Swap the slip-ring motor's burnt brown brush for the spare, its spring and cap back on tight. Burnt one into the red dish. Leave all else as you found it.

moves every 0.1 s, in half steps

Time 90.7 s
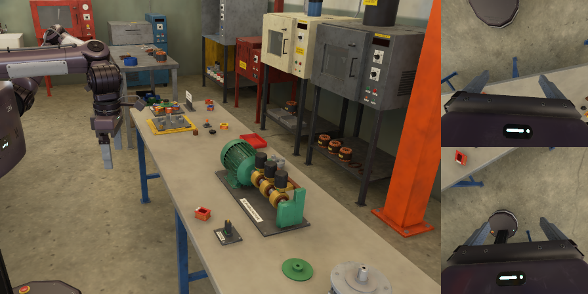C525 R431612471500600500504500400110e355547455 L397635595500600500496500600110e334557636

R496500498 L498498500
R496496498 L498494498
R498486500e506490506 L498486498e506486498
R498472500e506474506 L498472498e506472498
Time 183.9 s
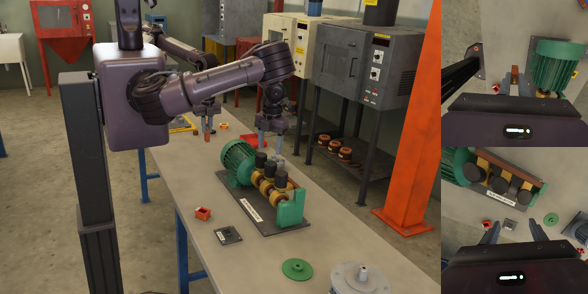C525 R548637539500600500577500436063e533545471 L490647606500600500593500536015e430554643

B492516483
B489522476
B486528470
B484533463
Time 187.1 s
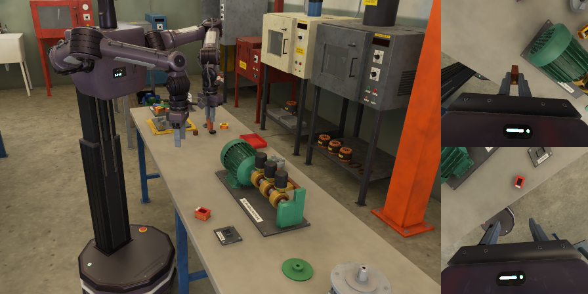C525 R467638556500600500486500401063e400545531 L493648640500600500580500440015e492554709

hold
L508502517503500498500
L520504533506500495500
L530506550510500493500
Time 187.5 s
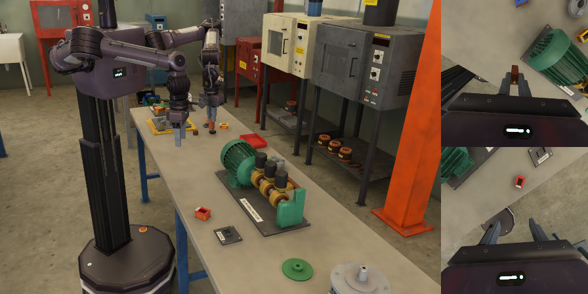C525 R467637556500600500486500401063e400545531 L495648644502600502580500440015e492555711

L539510561511500492500
L549512575514500489500
L555514583516500488500
L558514589518500487500e483510530
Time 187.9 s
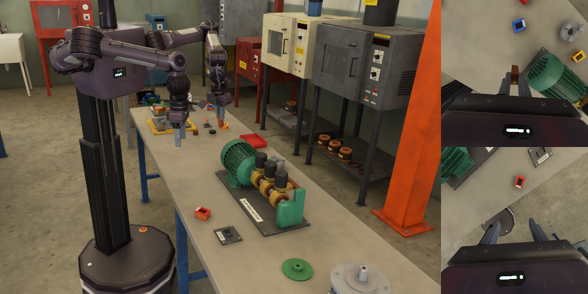C525 R467637556500600500486500401063e400545531 L506651660509599512580500440015e488559719

L558514589516500485500e482510529
L559512588516500485500
L557514589518500487500
L557514589518500487500
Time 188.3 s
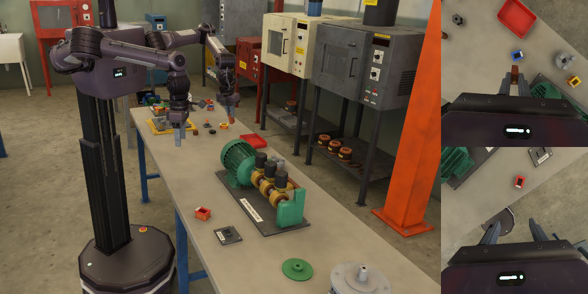C525 R467637556500600500486500401063e400545531 L519655679518595524580500440015e483563726

L559514588518500487500
L558518587518500487500e486522518
L555524586516500485500e489522516
L555532583516500485500e493516508
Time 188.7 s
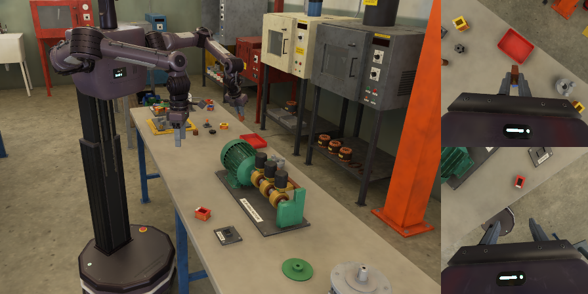C525 R467637556500600500486500401063e400545531 L533660699527589536580500440015e479568731

L555540579516500485500e502510499
L551550574518500487500e510510487
L546558568518502487500e520512480
L541564557515502486500e523518470
